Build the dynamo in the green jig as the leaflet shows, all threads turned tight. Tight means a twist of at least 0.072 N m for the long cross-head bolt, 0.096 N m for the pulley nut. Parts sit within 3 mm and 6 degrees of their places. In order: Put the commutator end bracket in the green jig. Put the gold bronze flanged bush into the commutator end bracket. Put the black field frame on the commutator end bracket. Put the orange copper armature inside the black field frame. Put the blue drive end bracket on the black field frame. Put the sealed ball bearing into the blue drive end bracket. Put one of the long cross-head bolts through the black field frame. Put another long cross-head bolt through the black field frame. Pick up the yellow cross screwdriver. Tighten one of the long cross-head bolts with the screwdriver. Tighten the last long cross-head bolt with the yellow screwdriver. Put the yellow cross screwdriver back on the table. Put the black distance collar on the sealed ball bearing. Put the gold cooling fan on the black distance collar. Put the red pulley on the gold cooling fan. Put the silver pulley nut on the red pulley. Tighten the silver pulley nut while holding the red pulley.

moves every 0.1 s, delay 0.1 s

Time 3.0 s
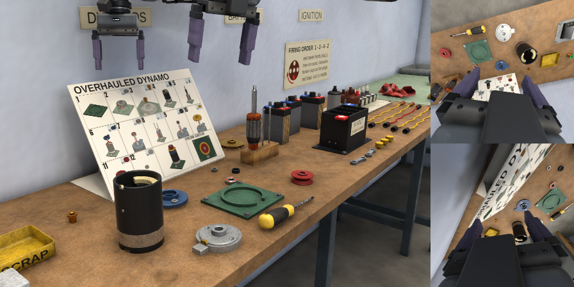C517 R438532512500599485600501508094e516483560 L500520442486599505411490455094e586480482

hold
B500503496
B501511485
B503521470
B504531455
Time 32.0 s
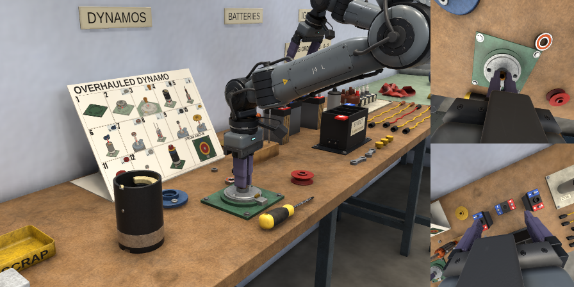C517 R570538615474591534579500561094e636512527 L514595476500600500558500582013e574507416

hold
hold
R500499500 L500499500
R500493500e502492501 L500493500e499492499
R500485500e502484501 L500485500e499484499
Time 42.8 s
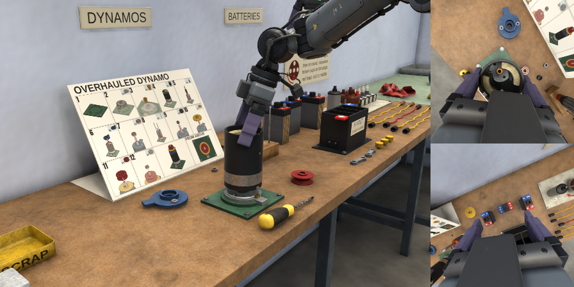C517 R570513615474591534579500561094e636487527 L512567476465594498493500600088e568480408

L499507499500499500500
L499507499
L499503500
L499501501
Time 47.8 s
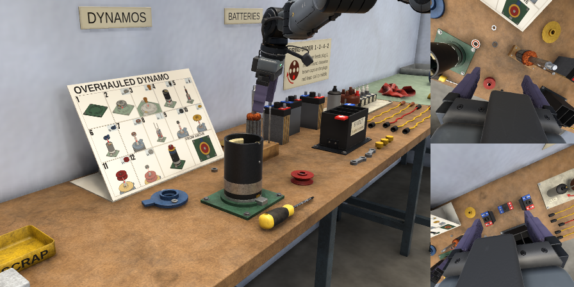C517 R570513615474591534579500561094e636487527 L532557527488598513542494591094e549486432

L516494526495516500500e486500527
L510495518496512501500e490499520
L506497510498508501500e494499513
L503498505499504500500e498500506
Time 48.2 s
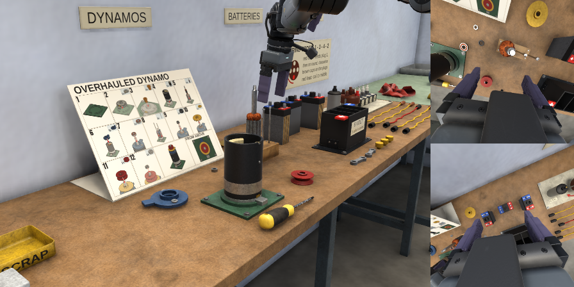C517 R570513615474591534579500561094e636487527 L537555535488599509557500582094e545486440

Le500500502
hold
hold
hold
L494509504500500500460
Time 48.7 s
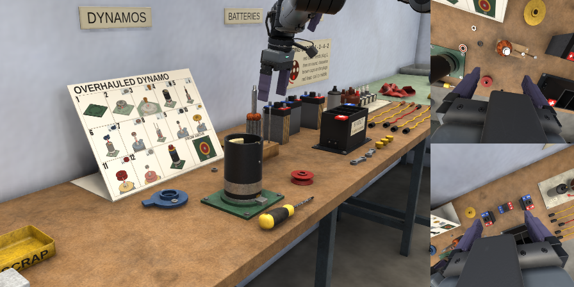C517 R570513615474591534579500561094e636487527 L537555536489599508559500581094e544486442

L487517508500500500460
L483517511500500500460
L482515511
L483510512
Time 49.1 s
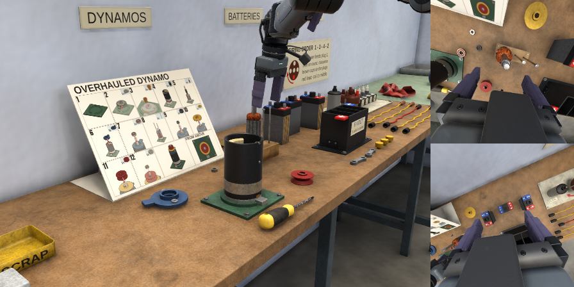C517 R570513615474591534579500561094e636487527 L533561539489599508559500581094e544486446

L485506510500500500460
L489503508500500500460
L494502504500500500460
L497501502500500500460
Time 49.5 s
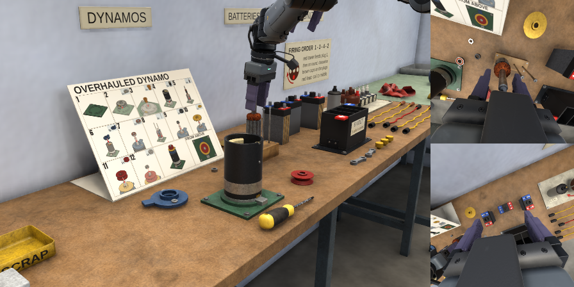C517 R570513615474591534579500561094e636487527 L526564543489599508559500581035e543485452

L499500501500500500472
hold
hold
L500490500
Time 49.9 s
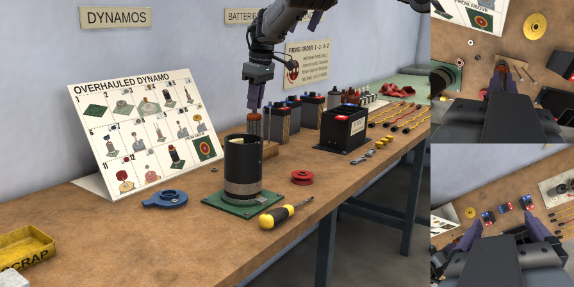C517 R570513615474591534579500561094e636487527 L525564543489599508559500581014e543485453

L500479499
L499468498
L498461493
L496461479
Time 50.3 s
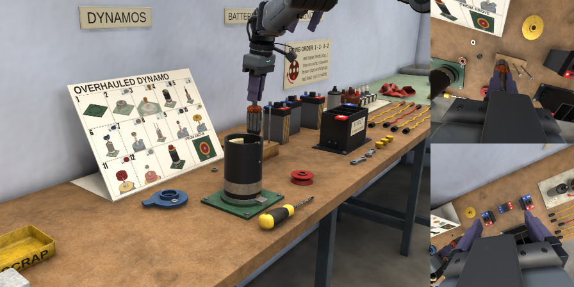C517 R570513615474591534579500561094e636487527 L525554542489599508559500581015e543485448

L493464465
L492467458
L492467458
L491470457
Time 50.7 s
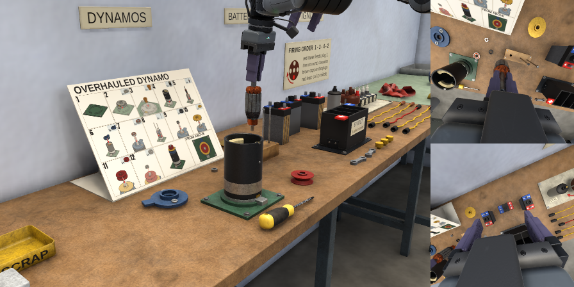C517 R570513614474591533579500561094e636487527 L523539527489599508559500581015e546486432

L491473454
L491477452
L491481451
L490487449
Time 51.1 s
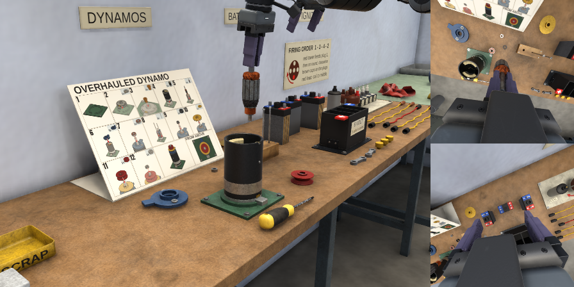C517 R570513615474591533579500561094e636487527 L520529509489599508559500581015e552485419

L490492449
L491495450e543485475
L492497454
L494501465
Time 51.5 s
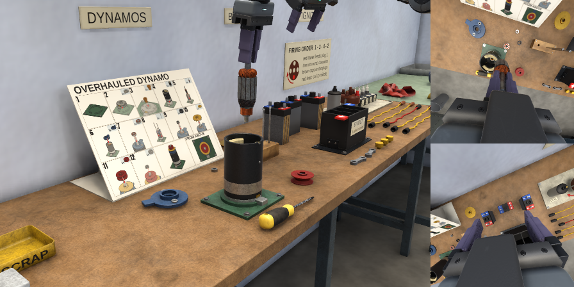C517 R570513615474591533579500561094e636487527 L516525485489599508559500581015e573477404

L495504477
L497505489
L499505497
hold
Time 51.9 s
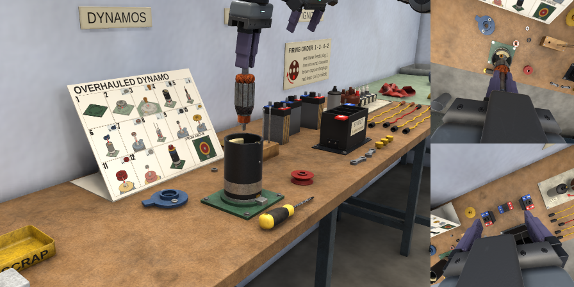C517 R570513615474591534579500561094e636487527 L514527476489599508559500581015e580475404

hold
L500498500
hold
L500500500
L499507501
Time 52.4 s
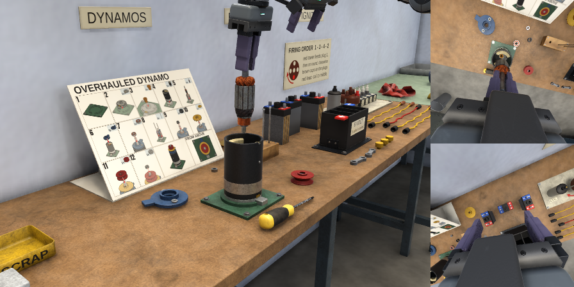C517 R570513615474591534579500561094e636487527 L514528476489599508559500581015e580475404

L498514502500499499500
L499521502
L500525501
L500528499
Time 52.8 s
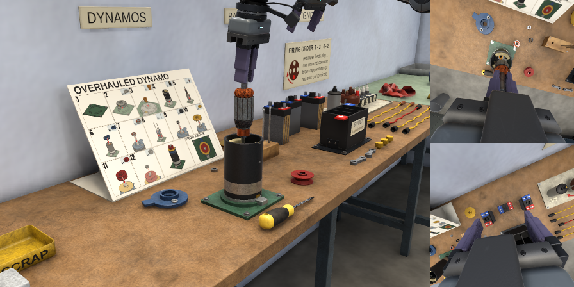C517 R570513615474591534579500561094e636487527 L514538477490599508558499582015e579476404

L500527500
L500521500
L500515500
L500513500
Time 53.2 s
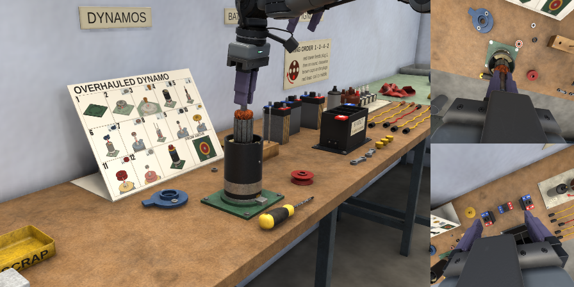C517 R570513615474591534579500561094e636487527 L514548477490599508558500582015e577477404

L500513500
L499518500
L499523500
L500520500
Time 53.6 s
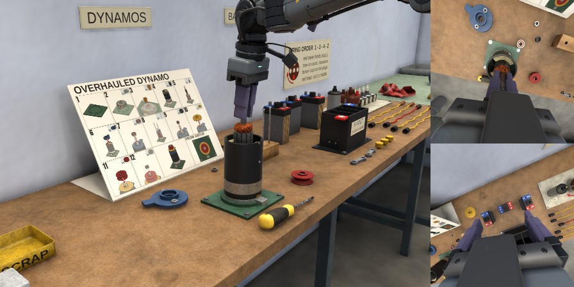C517 R570513615474591534579500561094e636487527 L514556477490599508558500582015e576477405

L500514500
L500510500
L500509501
L500507500
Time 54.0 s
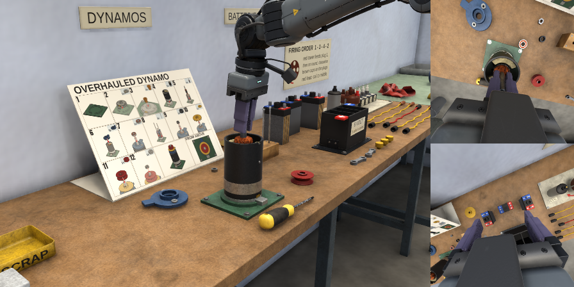C517 R570513615474591534579500561094e636487527 L514563476490599507558500582015e573478406

L500504500
hold
hold
L500498500
hold
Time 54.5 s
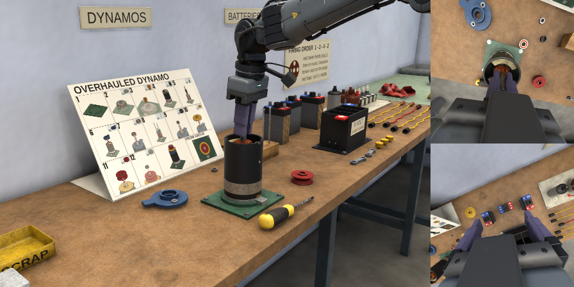C517 R570513615474591534579500561094e636487527 L514564476490599507558500582015e573479407

hold
hold
L500500501500500500515
hold
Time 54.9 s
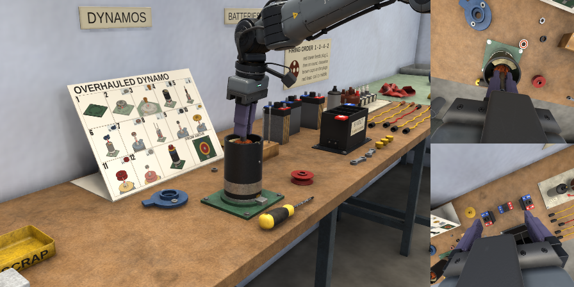C517 R570513615474591534579500561094e636487527 L514564476490599508558500582015e574479407

hold
L500500500
hold
hold
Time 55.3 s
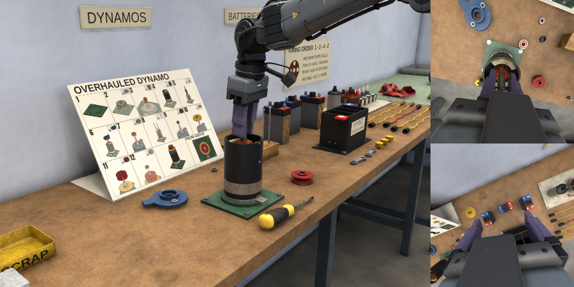C517 R570513615474591534579500561094e636487527 L513564477490599508558500581030e573479407

hold
L500493500
L499484500500499500532
L492480500500492501500
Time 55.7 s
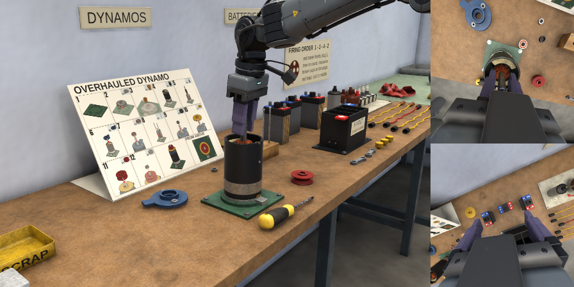C517 R570513615474591534579500561094e636487527 L513561477490599508558500582030e574478406

L484481501501483502500
L477492502502476503500
L474506502502473504500
L473514501501472505500
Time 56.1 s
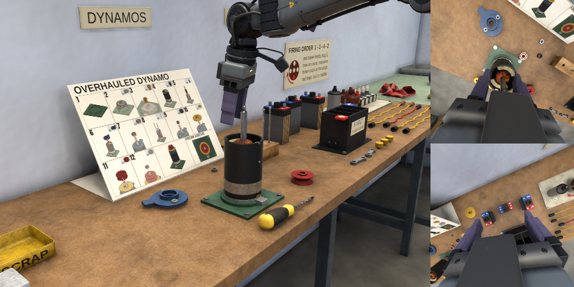C517 R570513615474591534579500561094e636487527 L504558477483598505528499596061e572480409

L472515500500471505500
L472515500500471505500
L472515500500471504500
L473515500499471504500
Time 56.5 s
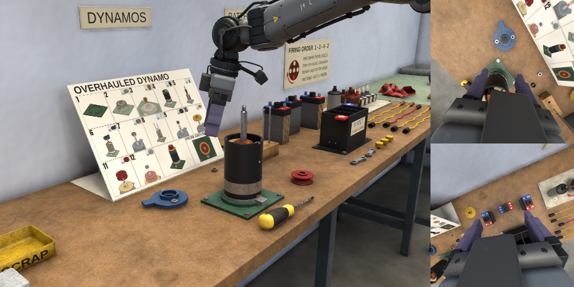C517 R570513615474591534579500561094e636487527 L492565477476597496483500599062e563484417

L473515500498471505500
L474515500498471504500
L475515500498472504500
L476513500498473504500
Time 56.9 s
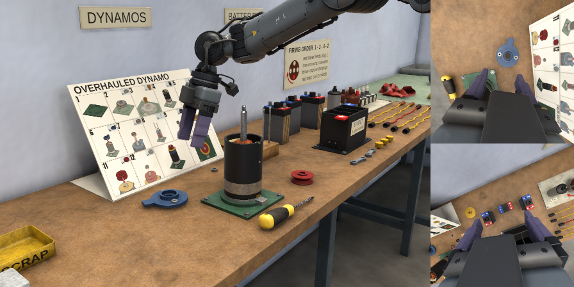C517 R570513615474591534579500561094e636487527 L480571477475595482443500582062e553487432

L478512499498475503500
L483510500498481502500
L489507500498487501500
L494504499499492501500
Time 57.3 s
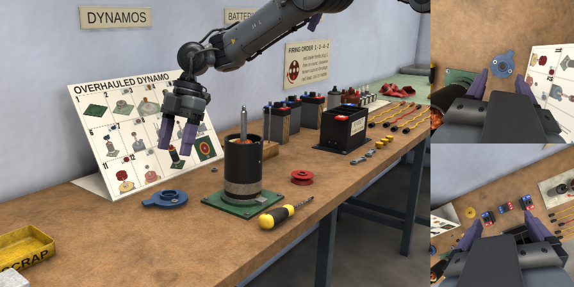C517 R570513615474591534579500561094e636487527 L473576476478594473422500562062e546486443

L496502500499495501500
L498501500
hold
hold
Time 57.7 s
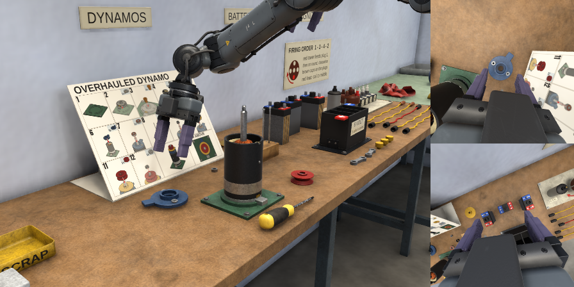C517 R570513615474591534579500561094e636487527 L471576476479593471418500557062e543486447

hold
hold
R500504500e502504501 L500504500e499504498
R500512500e502511501 L500512500e499512498
R500519500e501518501 L501519499e499518499
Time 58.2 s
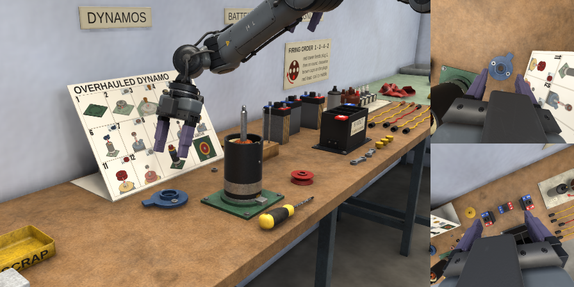C517 R570513615474591534579500561094e636487527 L471577476479593471418500557062e543486446

R500522500e501520501 L500522500e500520501
R500520500e501520500 L500521500e500520501
R500515500e499519500 L500516501e500519498
R500507500e498511500 Le500512498
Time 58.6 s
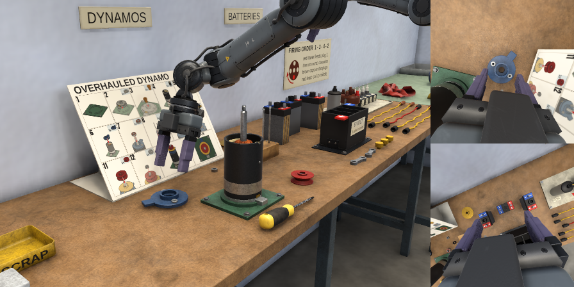C517 R570523615474591534579500561094e636498527 L472587476479593471418500557062e543496446

hold
R500500500
hold
hold
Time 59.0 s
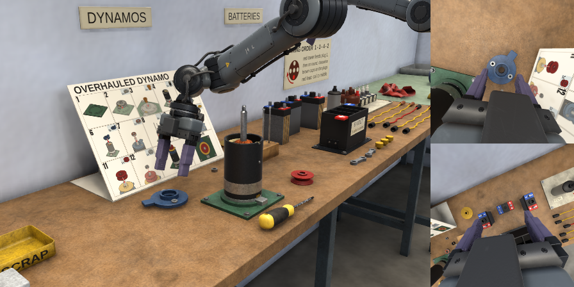C517 R570524615474591534579500561094e636498527 L472588476479593471418500557062e543497446

L498508497
L495516494
L494520492500499499500
L495520494
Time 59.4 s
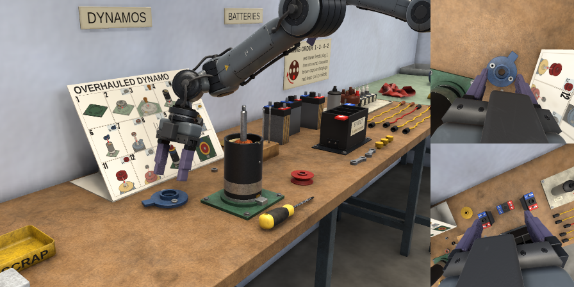C517 R570524615474591534579500561094e636498527 L470593474479593470418500557062e541497448

L497518497
L499514499500500500460
L500509500500500500460
L500506500501500500460
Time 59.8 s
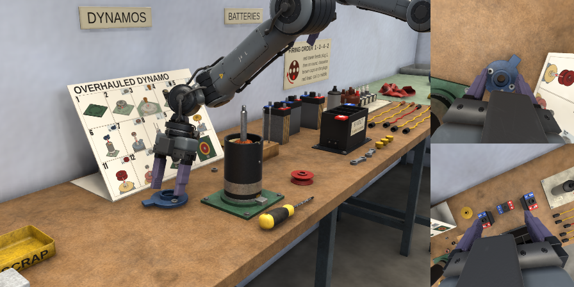C517 R570524615474591534579500561094e636498527 L469600473480593470417501556062e538496452

L500503500501500500460
L500501499500500500460
L500501499500500501490
L500501499500500501490
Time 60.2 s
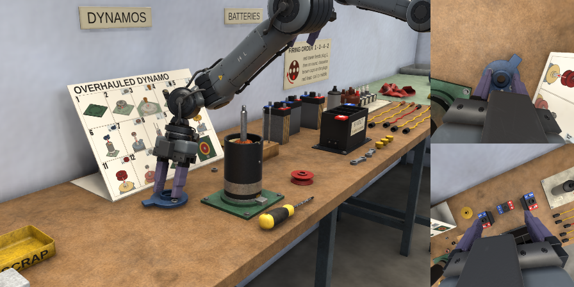C517 R570524615474591534579500561094e636498527 L469601473480594471417500556045e538496452

L500501499500500500490
hold
hold
hold
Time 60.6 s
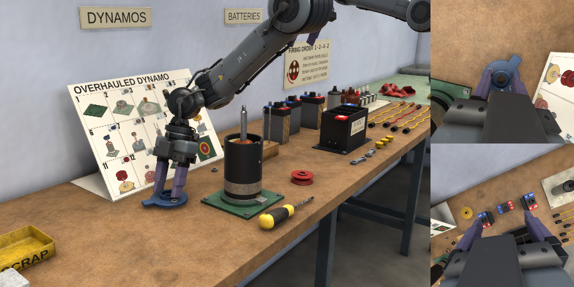C517 R570524615474591534579500561094e636498527 L469601473480594471417500556045e538496452

hold
L501491499500501500500
L502478499500502501500
L506465499499506501500
L511457500499510500500e516505464
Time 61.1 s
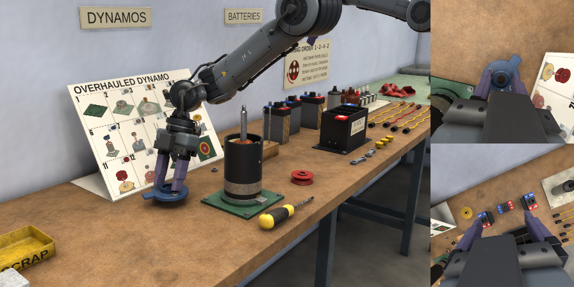C517 R570524615474591534579500561094e636498527 L470592473478593471420500560045e543497445

L516453501500513500500e511503457
L519452501500515500500e502499453
L520453502500516499500e490495453
L520453502499517500500e474490453
